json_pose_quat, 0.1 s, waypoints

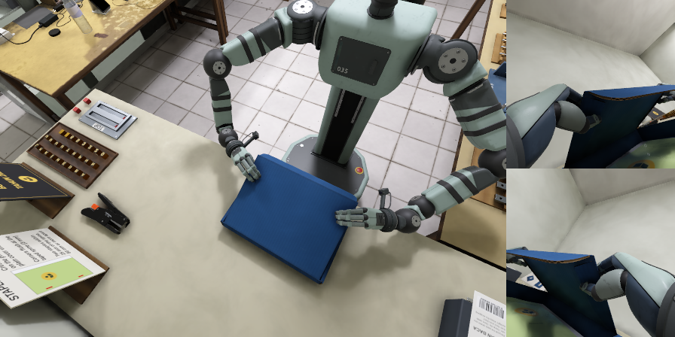R 522 -116 919, 34 89 -32, 41 17 90, 2, tips 12 34 103, 15 48 103, 4 48 103, -11 47 102. L 518 138 923, 36 -89 -26, -40 11 -91, 2, tips 11 -32 104, 14 -46 104, 3 -46 104, -11 -46 101. Base. Camera 812 91 1606, -38 -30 -87, -52 85 -6
{"right": {"position": [0.522, -0.116, 0.919], "rotation": [0.009, 0.276, 0.763, 0.584], "gripper": 0.002, "thumb": [0.012, 0.034, 0.103], "index": [0.015, 0.048, 0.103], "middle": [0.004, 0.048, 0.103], "ring": [-0.011, 0.047, 0.102]}, "left": {"position": [0.518, 0.138, 0.923], "rotation": [0.014, -0.281, 0.744, -0.606], "gripper": 0.002, "thumb": [0.011, -0.032, 0.104], "index": [0.014, -0.046, 0.104], "middle": [0.003, -0.046, 0.104], "ring": [-0.011, -0.046, 0.101]}, "base": [0.000, 0.000, 0.000]}

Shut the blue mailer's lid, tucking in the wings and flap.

{"right": {"position": [0.522, -0.116, 0.917], "rotation": [0.007, 0.274, 0.765, 0.583], "gripper": 0.000, "thumb": [0.012, 0.033, 0.103], "index": [0.014, 0.048, 0.103]}, "left": {"position": [0.519, 0.137, 0.922], "rotation": [0.011, -0.281, 0.745, -0.605], "gripper": 0.000}, "base": [0.000, 0.000, 0.001]}
